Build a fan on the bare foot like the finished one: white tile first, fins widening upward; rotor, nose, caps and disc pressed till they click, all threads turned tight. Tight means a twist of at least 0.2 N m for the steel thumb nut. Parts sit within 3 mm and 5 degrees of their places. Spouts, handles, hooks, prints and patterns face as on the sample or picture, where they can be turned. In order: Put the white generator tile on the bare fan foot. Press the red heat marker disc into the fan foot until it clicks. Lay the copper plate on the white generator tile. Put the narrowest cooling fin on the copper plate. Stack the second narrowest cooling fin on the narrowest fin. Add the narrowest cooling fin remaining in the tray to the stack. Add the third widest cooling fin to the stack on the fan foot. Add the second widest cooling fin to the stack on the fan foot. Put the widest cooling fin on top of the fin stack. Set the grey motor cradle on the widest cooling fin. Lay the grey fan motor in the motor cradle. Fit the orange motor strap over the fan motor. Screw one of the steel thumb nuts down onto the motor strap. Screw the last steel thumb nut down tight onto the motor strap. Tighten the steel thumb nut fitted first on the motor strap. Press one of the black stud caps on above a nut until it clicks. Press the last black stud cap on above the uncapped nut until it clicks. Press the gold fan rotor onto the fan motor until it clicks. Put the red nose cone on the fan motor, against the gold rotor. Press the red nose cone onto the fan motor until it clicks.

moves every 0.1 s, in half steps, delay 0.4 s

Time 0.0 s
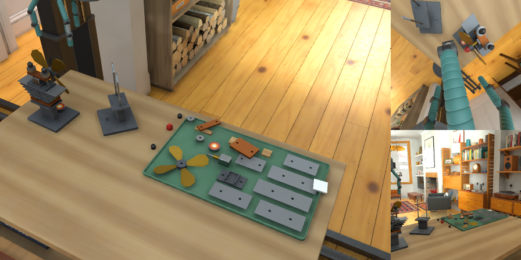C542 R399659534500600499457499410128e396556586

hold
R500494500
R500484500
R500468500
R500454500
R500450500
R500454500
R500466500
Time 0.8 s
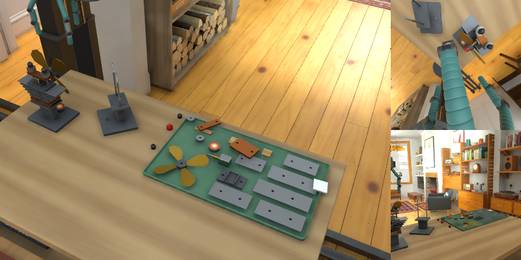C542 R399656534500600499456499410128e396555588

R500480500
R500490500
hold
hold
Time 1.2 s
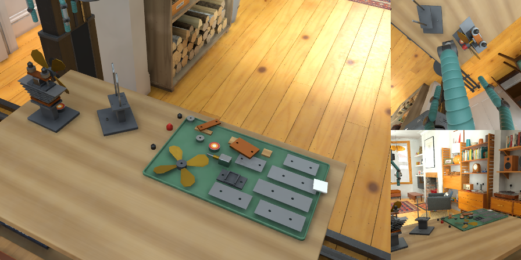C542 R399646534500600499456499410128e395554591

hold
B501500498
B504500493
B508500487
B513500480
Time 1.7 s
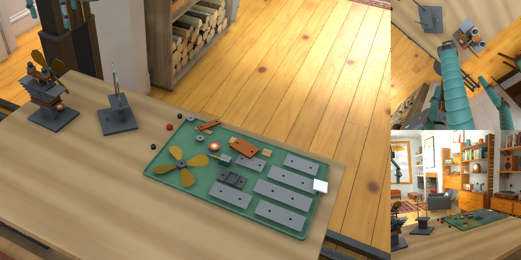C542 R399644534500600499457499410128e395554592

B517500473
B522501466
B526502461
B531503455
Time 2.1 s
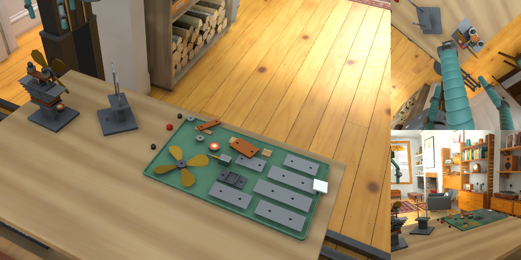C542 R397644533500600499454499411128e396554591

R502500498 B535504449
B540506444
B544509439
B549512435
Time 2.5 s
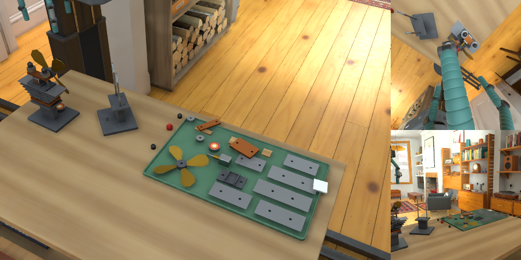C542 R393644527500600499443499418128e399554584

B552516431
B555520427
B557523424
B558528422
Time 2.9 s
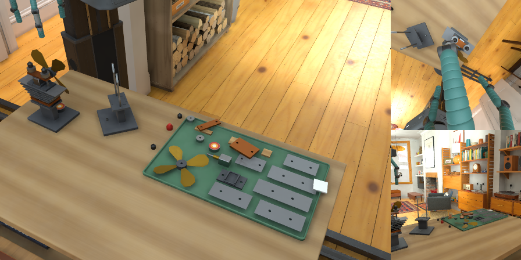C542 R388644521500600499429499430128e404554576

B559534419
B559538417
B557542417
B554546418
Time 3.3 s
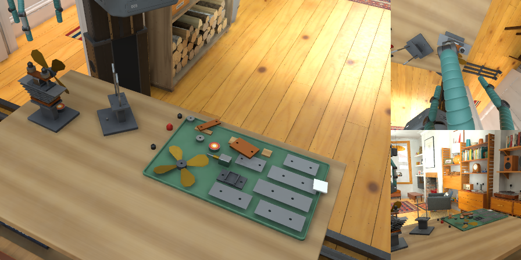C542 R386644518500600500416499445128e411554569

B551549417
B547551418
B543554419
B538555421
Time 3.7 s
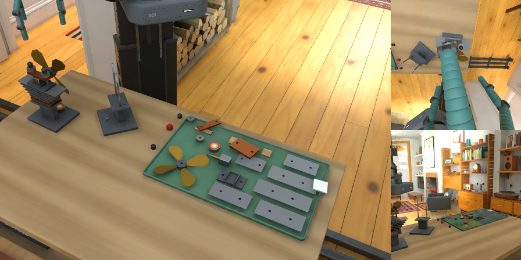C542 R388644520499600500405499468128e424554563

B533554423
B528552427
B523550430
B518547433
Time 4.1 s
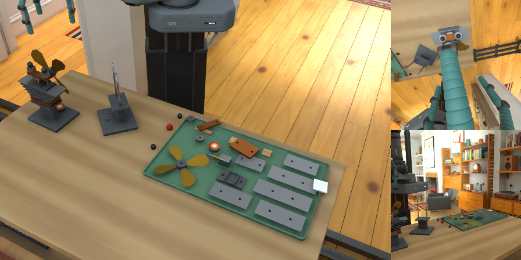C542 R394644528499600500400499493128e440554560

B515543438
B511540443
B508537447
B506532453
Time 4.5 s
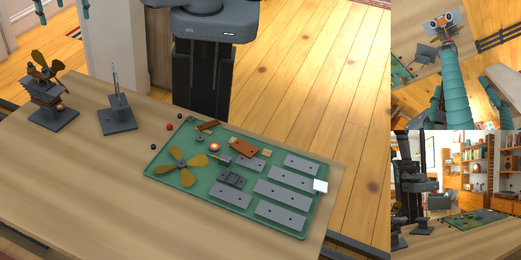C542 R405644542499600500402499518128e459554560

B504527459
B502522464
B501518471
B501514477
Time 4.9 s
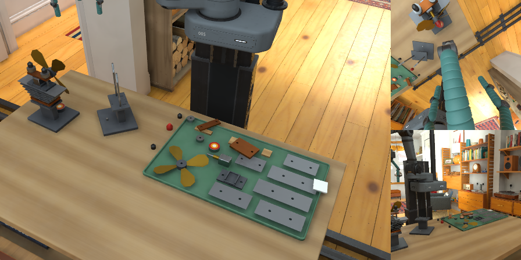C542 R412644552499600500405499532128e467554562

B500510484
B500506491
hold
hold
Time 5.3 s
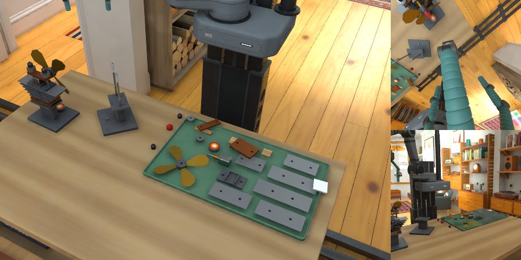C542 R418644560499600500409499542128e475554565

hold
R500506500e500506500
R500520500e500520500
R500536500e500534500
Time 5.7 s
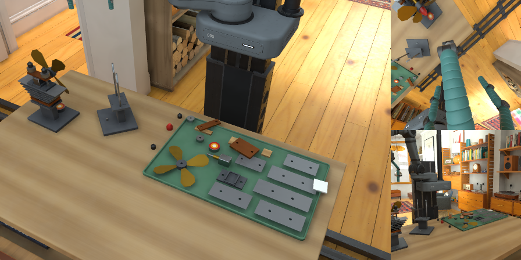C542 R420644562499600500410499544128e477554565

R500548500e500540500
R500548500e498542500
R500544500e500542500
R500540500e502542500
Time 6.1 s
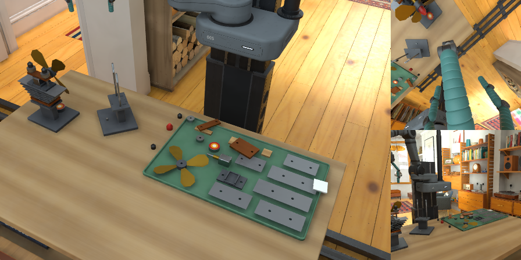C542 R420648562499600500410499544128e477556565

R500540500e502542500
R500530500e504540501
R500516500e504526501
hold
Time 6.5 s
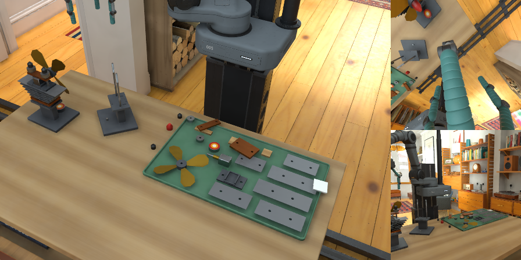C542 R420659562499600500410499544128e476568565

hold
hold
hold
R511500492500502500500
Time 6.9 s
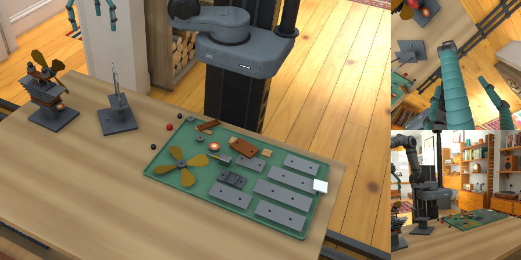C542 R420663562499600500410499544128e477574565

R527500482500504500500
R552500466500506500500
R573500449500510500500
R591500437500514500500
R600500433500516498500
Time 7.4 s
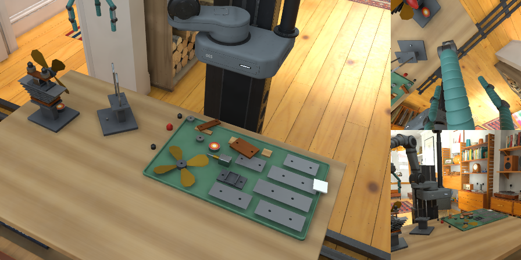C542 R421663561499600500411499545128e479573564

R604502429500518498500
R600504433500520498500
R575502449501516496500e535506524
R548500467499512496500e491502555
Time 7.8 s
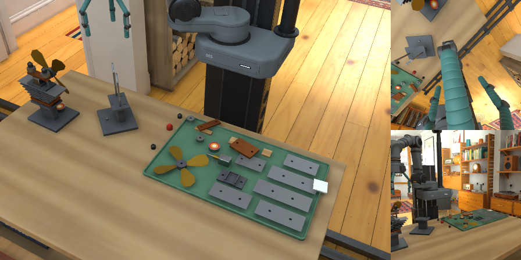C542 R438663549498600500415498553128e497571560

R535502481499510496500e477500557
R533502481498508498500e481498542
R537500473498508498500e486498528
R543500470498510498500e484500524
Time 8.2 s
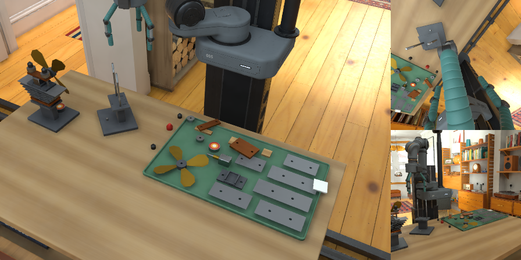C542 R456664536498600501422498562128e507573561

R563502457498516498500e479500521
R586504441498522500500e472500508
R600504431500526500500e468498487
R602504427500530498460e465494464
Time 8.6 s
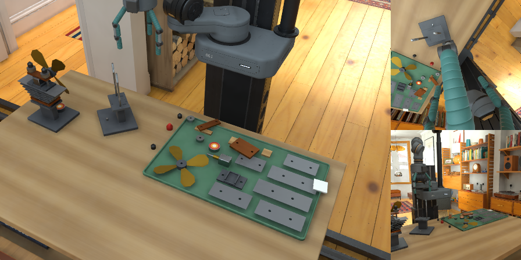C542 R463664531499600501426498568128e503573571

R602504429498530498460e472492445
R602504431498530498460e486494431
R606504428498530498460
R607506426498530498460
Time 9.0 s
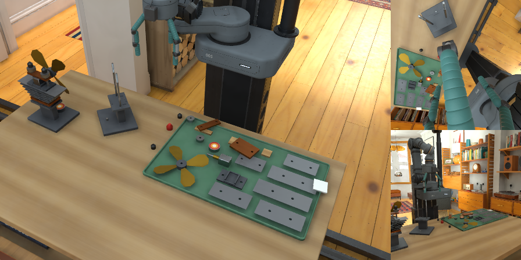C542 R481665519498600501438498579128e498573572

R605506425496530497460
R602506427496530497462
R602504427498530498500
R603506425498530498500
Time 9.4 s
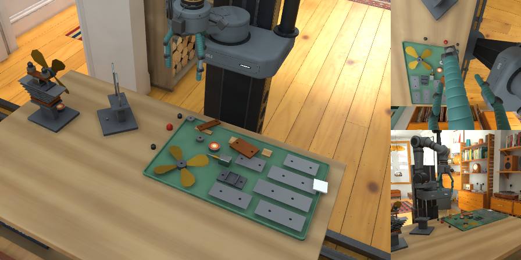C542 R503666504498600501458498591105e495571557

R605508423498528498500
R605508425498528498500e564526417
R603508425496528499500
R600508427496526499500
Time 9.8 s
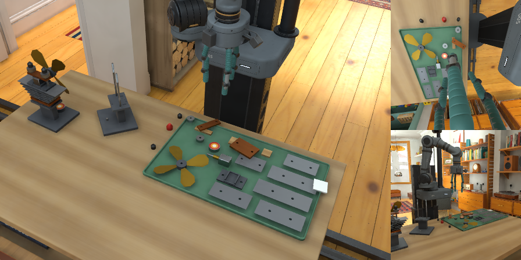C542 R526667488499600501480499598069e503572537

R605510425498524498500
R603512423498522498500
R601512425496520499500
R598514428496518499500
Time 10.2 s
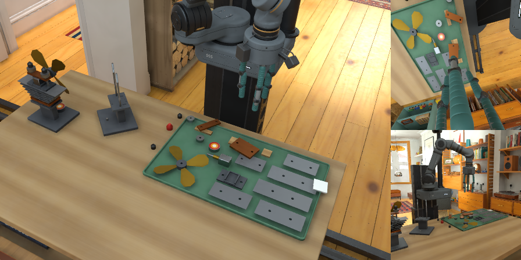C542 R548669472499600501501499600058e518577518

R587516435498514500500
R574518443498512498500
R556520454496508497500
R537520467496506499500
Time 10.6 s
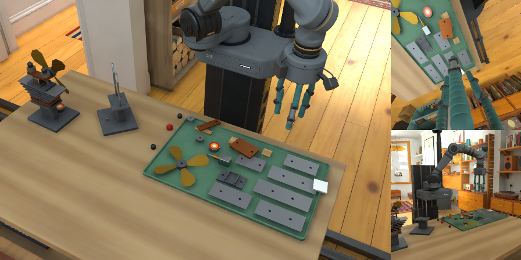C542 R574671454499600501520499598058e541588497

R519520483
R505518493
R499510496
hold
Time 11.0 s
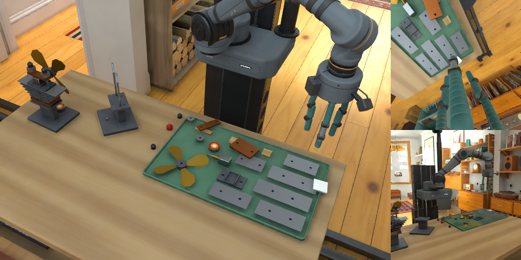C542 R588675444500600501527499596058e551594489

hold
R500500500
hold
hold
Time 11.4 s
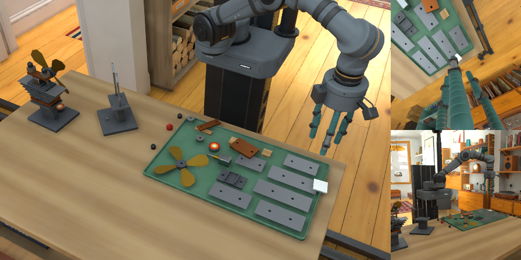C542 R590678442500600500529500596058e554596487

hold
R503514496
R505534491
R513562484
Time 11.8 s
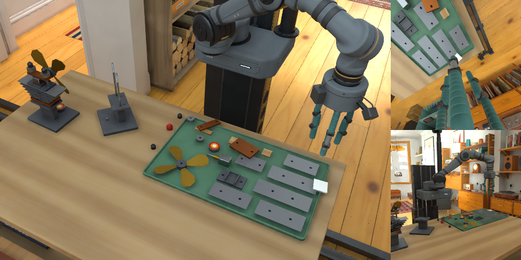C542 R590678442500600500529500596058e553596487

R515586480
R518600478500498500500e523564471
R516600478
R513584484
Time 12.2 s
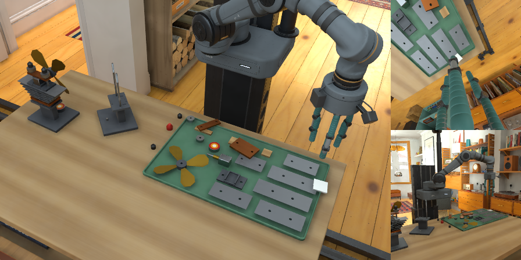C542 R591683441500600500529500596058e555600485

R510564487
R505544495
R500526498
R498512500
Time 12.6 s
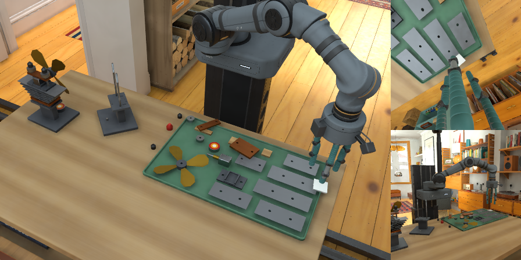C542 R594702437499600501528500596058e559611480

R500504500
hold
hold
hold
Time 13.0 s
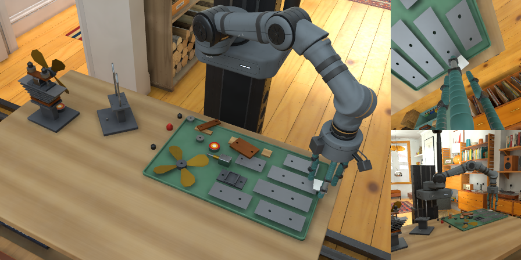C542 R595713435499600500528500596058e561618477

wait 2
R500502500
R502506500500498500500
R502510500
R502510500
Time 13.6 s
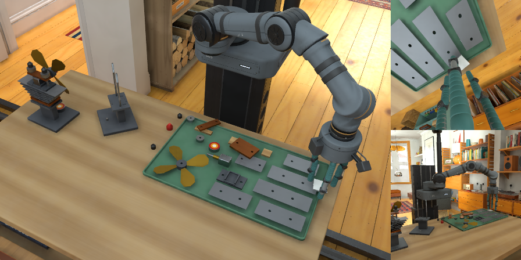C542 R595713435500600500528500596058e561618477

R502508500
R500504500
R500504500
R500504500
